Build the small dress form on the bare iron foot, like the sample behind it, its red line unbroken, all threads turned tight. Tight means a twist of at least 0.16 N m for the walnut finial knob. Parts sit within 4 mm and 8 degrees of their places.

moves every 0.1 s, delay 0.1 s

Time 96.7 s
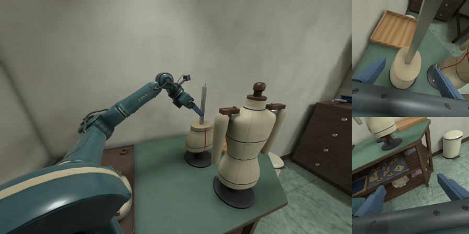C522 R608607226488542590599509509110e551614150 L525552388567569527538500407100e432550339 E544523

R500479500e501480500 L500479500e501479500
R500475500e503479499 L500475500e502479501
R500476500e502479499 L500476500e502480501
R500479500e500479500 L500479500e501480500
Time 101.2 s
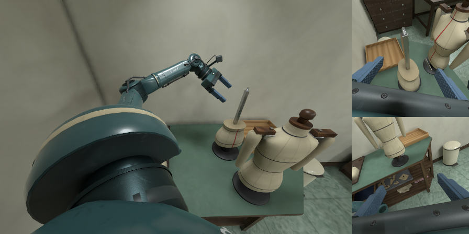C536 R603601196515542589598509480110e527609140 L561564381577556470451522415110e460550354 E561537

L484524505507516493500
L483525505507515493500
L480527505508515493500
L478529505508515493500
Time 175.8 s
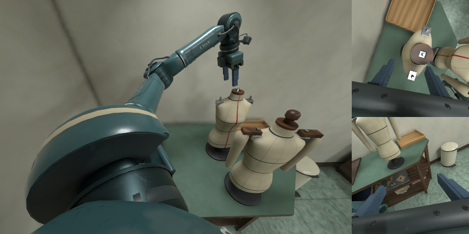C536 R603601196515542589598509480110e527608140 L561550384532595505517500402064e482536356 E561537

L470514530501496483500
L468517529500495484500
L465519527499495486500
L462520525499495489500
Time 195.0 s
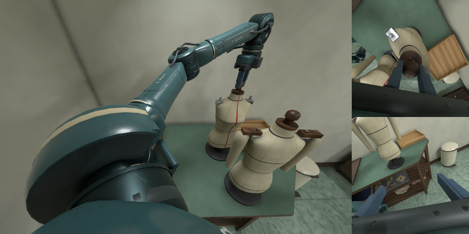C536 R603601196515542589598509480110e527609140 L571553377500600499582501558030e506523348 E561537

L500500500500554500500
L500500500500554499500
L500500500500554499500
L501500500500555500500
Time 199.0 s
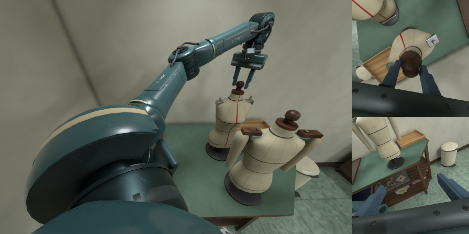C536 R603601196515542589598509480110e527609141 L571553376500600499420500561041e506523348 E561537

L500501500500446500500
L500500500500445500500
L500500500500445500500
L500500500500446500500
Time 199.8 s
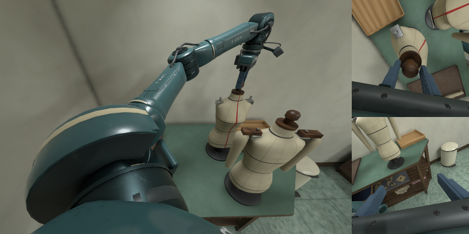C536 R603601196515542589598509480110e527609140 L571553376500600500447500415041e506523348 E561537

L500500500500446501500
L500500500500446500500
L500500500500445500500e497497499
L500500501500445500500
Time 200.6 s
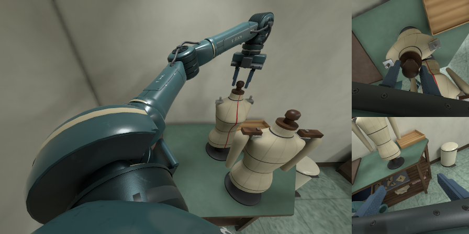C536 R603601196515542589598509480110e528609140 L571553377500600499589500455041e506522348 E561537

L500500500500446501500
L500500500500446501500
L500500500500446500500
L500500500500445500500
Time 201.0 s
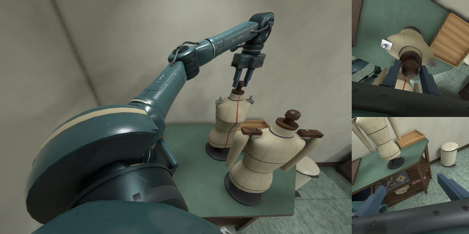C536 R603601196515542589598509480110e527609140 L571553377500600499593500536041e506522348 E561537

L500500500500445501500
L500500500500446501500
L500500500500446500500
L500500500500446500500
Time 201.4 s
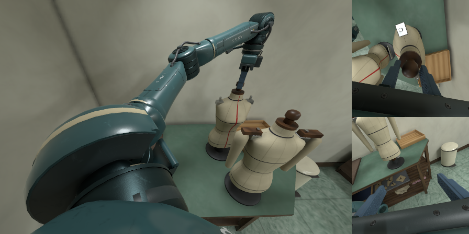C536 R603601196515542589598509480110e527609140 L571553377500600499536501593041e506522348 E561537

L500500500500458500500
L500500500500480500500
hold
hold
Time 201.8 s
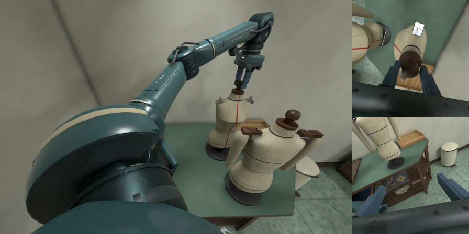C536 R603601196515542589598509480110e527609140 L571552377500600499488501599041e506523348 E561537

L500500500500500500460
hold
hold
hold
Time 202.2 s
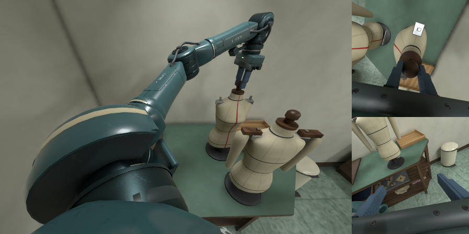C536 R603601196515542589598509480110e527609140 L571552377500600499488501599031e506523348 E561537

hold
hold
L500500500500513500500
L500500500500535500500
L500500500500549500500
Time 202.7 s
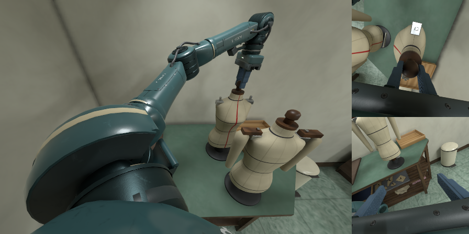C536 R603601196515542589598509480110e527609140 L571552377500600499503501600030e506523348 E561537

L500500500500553500500
L500500500500554500500
L500500500500555500500
L500500500500555500500
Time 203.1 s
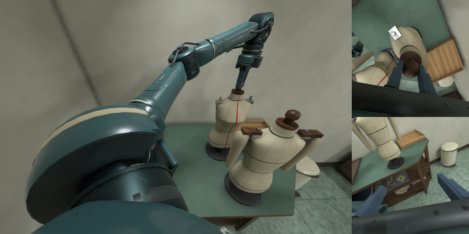C536 R603601196515542589598509480110e527609140 L571553377500600499575501566030e506523348 E561537

L500500500500554500500
L500500500500554499500
L500499500500555499500
L500499500500555500500
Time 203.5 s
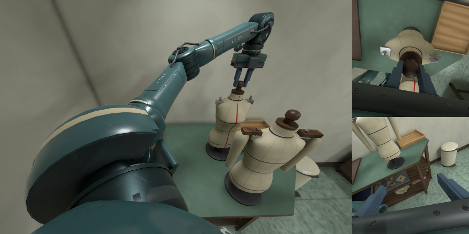C536 R603601196515542589598509480110e527609140 L571553377500600499599500489030e506523348 E561537

L501499499500554500500
L501499499500554499500
L500499500499555499500
L500499500499554499500
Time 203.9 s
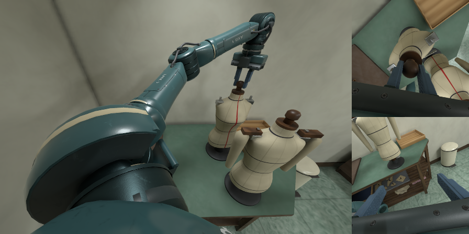C536 R603601196515542589598509480110e528609140 L571553377499600500558500419030e506523348 E561537

L500499499499554499500
L500499499499555500500e499496499
L500499500499555500500
L500499500499554500500
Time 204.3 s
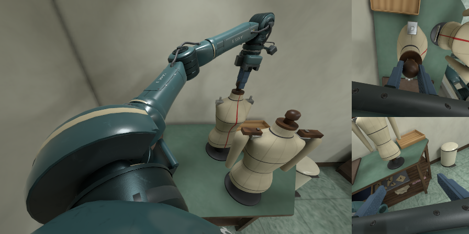C536 R603601196515542589598509480110e527609140 L571553377499600500479500402030e506523348 E561537

L500499499499554500500
L500499499499554500500
L499499499499554500500
L499499499499554500500
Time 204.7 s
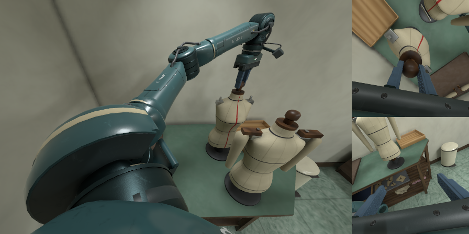C536 R603601196515542589598509480110e527609140 L571553377500600500414500449030e506523348 E561537

L500499499499555500500
L500499499499555500500
L500499499500554500500
L499499500500554500500
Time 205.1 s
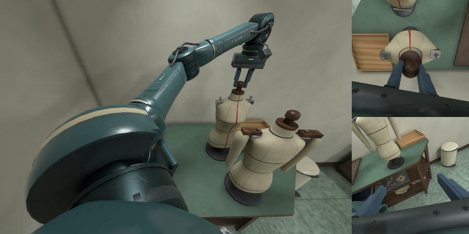C536 R603601196515542589598509480110e527609140 L571553376500600499405500530030e506523348 E561537

L500499500500554500500
L500499500500542500500
L500499500500520500500
L500499500500505500500
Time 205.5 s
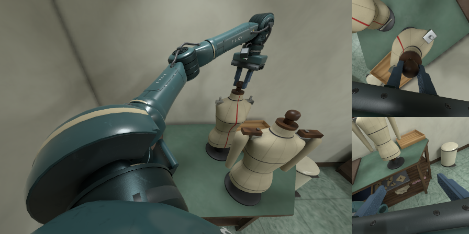C536 R603601196515542589598509480110e527609140 L571553377500600499445500583030e506523348 E561537

hold
hold
L500499499500500500511
hold
hold
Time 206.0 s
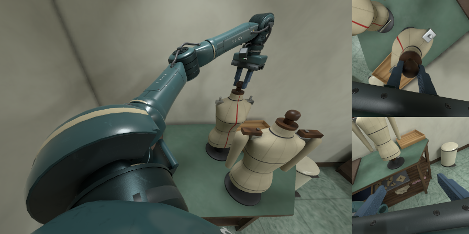C536 R603601196515542589598509480110e527609140 L571553376500600499446500584031e506523348 E561537

hold
L500500501500488500500
L500500500500466500500
L500500500500450500500
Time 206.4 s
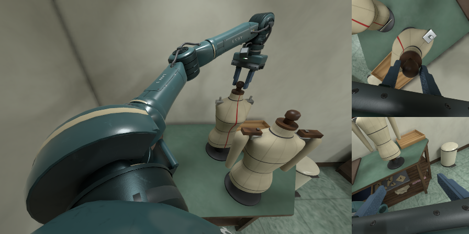C536 R603601196515542589598509480110e527609140 L571553377500600499440500580041e507523348 E561537

L499500500500446500500
L500500500500446500500
L500501500500446500500
L500501500500446501500
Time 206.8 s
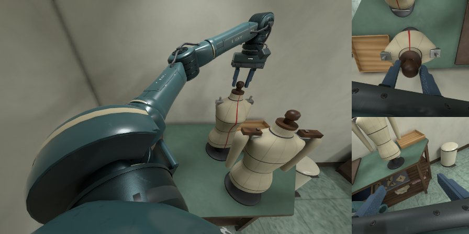C536 R603601196515542589598509480110e527609140 L571552376500600499401500513041e506523348 E561537

L500500500500446501500
L500500500500446500500
L500500500500445500500
L500500501500445500500e500496500
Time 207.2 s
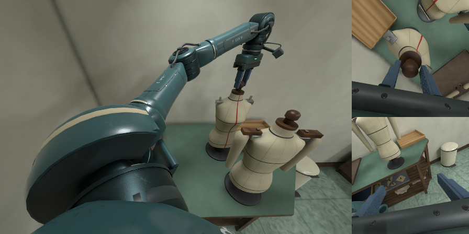C536 R603601196515542589598509480110e527609141 L571553376500600499423499436041e507524348 E561537

L500500500501446500500
L500499500500446500500
L500500500500446500500
L500500500500446501500
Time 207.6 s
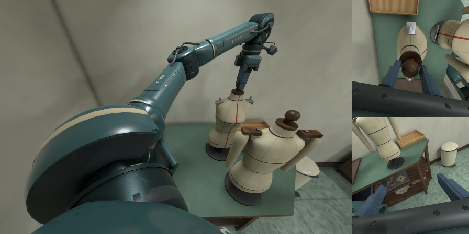C536 R603601196515542589598509480110e527609141 L571553377500600499496499400041e506523348 E561537

L500500500500446501500
L500500500500446500500
L500500500500446500500
L500500500500446500500
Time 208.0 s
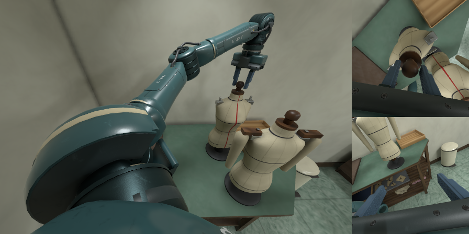C536 R603601196515542589598509480110e527609141 L571553377500600499571500430041e506523348 E561537

L500500500500446500500
L500500500500445501500
L500500500500445501500
L500500500500446500500
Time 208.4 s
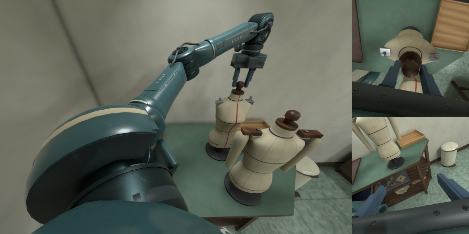C536 R603601196515542589598509480110e527609140 L571553377500600499600500506041e506523348 E561537

L500500500500446500500
L500500500500446501500
L500500499500446501500e499496499
L500500499500446500500
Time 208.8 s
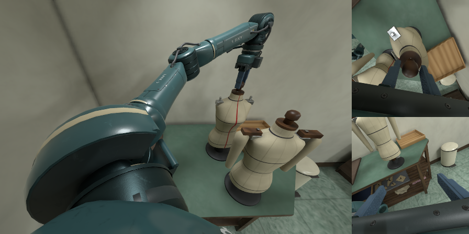C536 R603601196515542589598509480110e527609140 L571553377500600499563501577041e507523348 E561537

L499500500500446500500
L500500501500458500500
L500500500500480500500
hold
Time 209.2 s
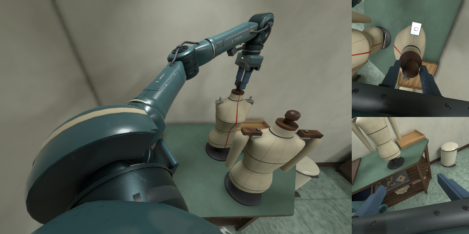C536 R603601196515542589598509480110e527609140 L571553377500600499493501600041e506522348 E561537

L500500500
L500500501500500500493
hold
L500500500500500500493
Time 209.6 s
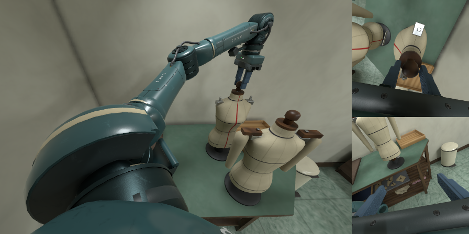C536 R603601196515542589598509480110e527609140 L571553377500600499488501599035e506522348 E561537

hold
L500500500500500500493
hold
L500500500500513500500
L500500500500535500500
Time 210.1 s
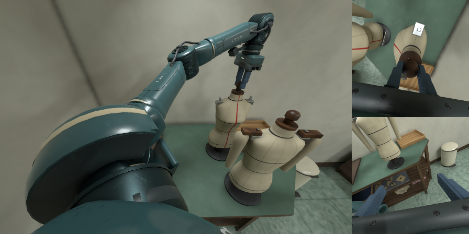C536 R603601196515542589598509480110e527609141 L571553377500600499488501599031e506522348 E561537

L500500500500549500500
L500500500500554500500
L500500500500554500500
L500500500500554500500
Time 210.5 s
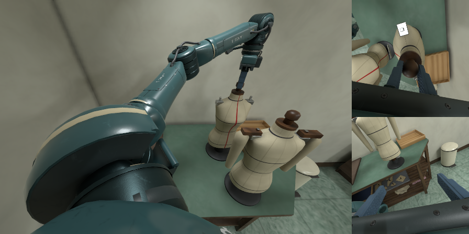C536 R603601196515542589598509480110e527609140 L571553377500600499552501585031e506523348 E561537

L500500500500555500500
L500500500500555499500
L500500500500554499500
L500500500500554500500
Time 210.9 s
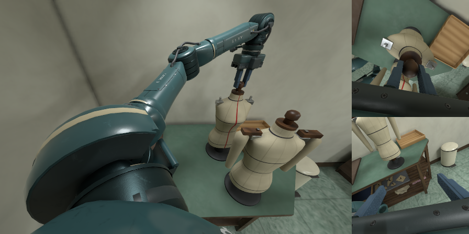C536 R603601196515542589598509480110e527609140 L571553377500600499598501519031e506523348 E561537

L501499499500554500500
L500499499500554499500
L500499500499555499500
L500499500499555500500
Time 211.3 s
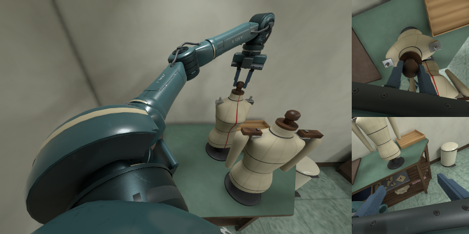C536 R603601196515542589598509480110e527609140 L571553376499600500581500441031e506523348 E561537

L501499499500554500500
L500499499499554499500
L499499500499555499500
L500499500499555500500
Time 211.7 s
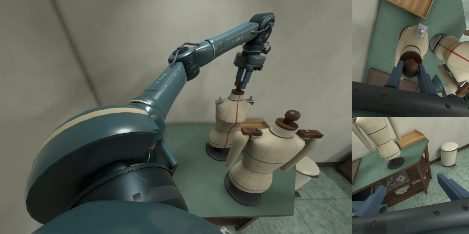C536 R603601196515542589598509480110e527609140 L571553377499600500510500401031e506523348 E561537

L500499499499554500500
L500499499500554500500
L500499500499554500500
L500499500499554500500
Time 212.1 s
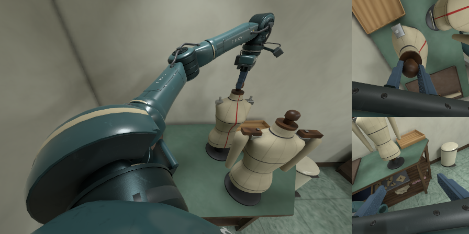C536 R603601196515542589598509480110e527609140 L571553376500600500433500426031e506523348 E561537

L500499499500555500500
L499499499500555500500
L499499500499554500500
L500499500499554500500
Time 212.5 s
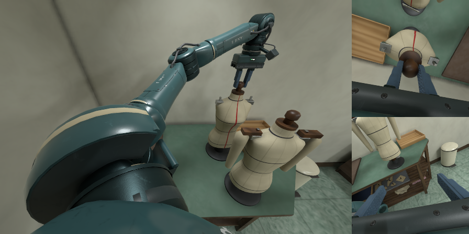C536 R603601196515542589598509480110e527609140 L571553376500600500400500500031e506524348 E561537

L500499499500554500500
L500499499500554500500
L500499500500542500500
L500499500500520500500
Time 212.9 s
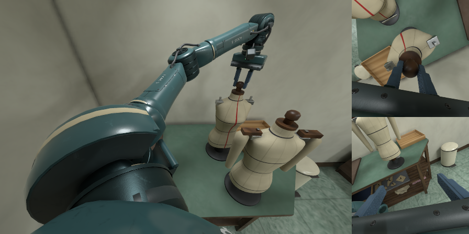C536 R603601196515542589598509480110e527609140 L571553376500600499432500573031e506524348 E561537

hold
L500499500500501500500
hold
hold
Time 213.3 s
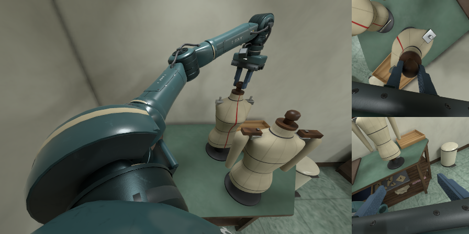C536 R603601196515542589598509480110e527609140 L571553377500600499446500584031e506524348 E561537

L500499499500500500511
hold
L500499500
hold
hold
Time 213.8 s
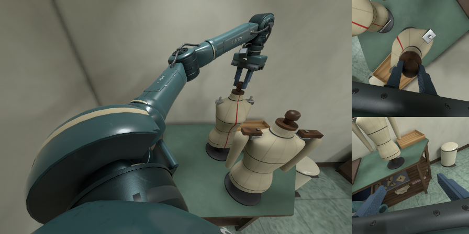C536 R603601196515542589598509480110e527609140 L571553377500600499447500585031e506524348 E561537

hold
hold
hold
L500500500500487500500
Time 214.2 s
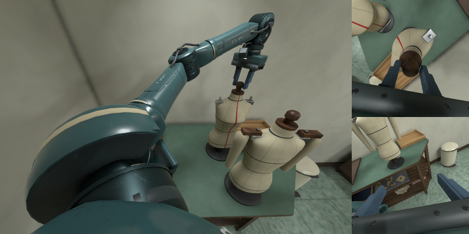C536 R603601196515542589598509480110e527609141 L571553377500600499447500585042e507524348 E561537

L500500500500466500500
L500500500500452500500
L500500500500447500500
L500500500500446500500e500497500
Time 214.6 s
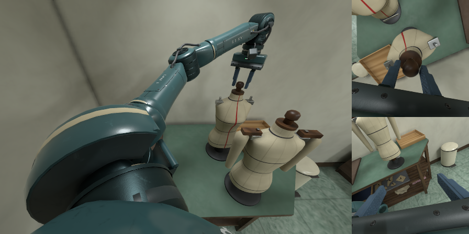C536 R603601196515542589598509480110e527609141 L571553377500600499415500553042e507524348 E561537

L500500500500447500500
L500500500500447500500
L500500500500447500500
L499500500500447500500
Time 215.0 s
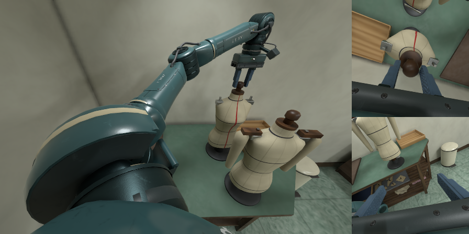C536 R603601196515542589598509480110e527609141 L571553377500600499403500475042e506523348 E561537

L499500500500446500500
L500500500500446500500
L501500500500447500500
L500500500500447501500
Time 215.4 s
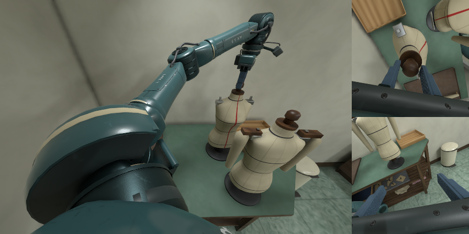C536 R603601196515542589598509480110e527609140 L571553377500600500453500412042e506523348 E561537

L500500500500447501500
L500500500500459500500
L500500500500480500500
hold
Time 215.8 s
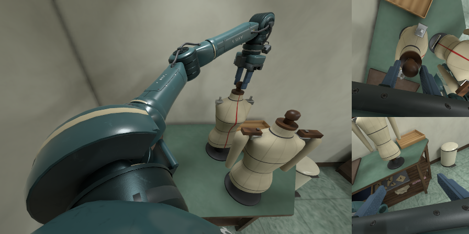C536 R603601196515542589598509480110e527609140 L571553377500600499524499403042e507523348 E561537

hold
L500500500500501500493
hold
L500500500500500500493
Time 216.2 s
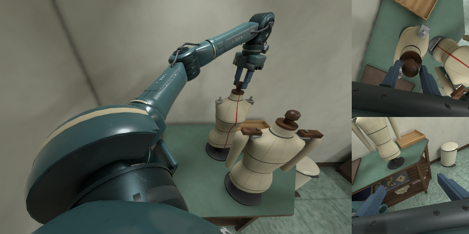C536 R603601196515542589598509480110e527609140 L571553377499600499529499404036e507523348 E561537

hold
L500500500500500500493
hold
hold
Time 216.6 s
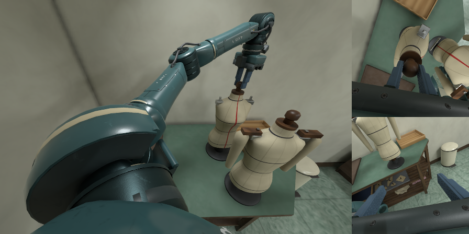C536 R603601196515542589598509480110e527609140 L571553377499600499529499404031e507523348 E561537

hold
L500500500500512499500
L500500500500534499500
L500500500500549500500
L500500500500553500500
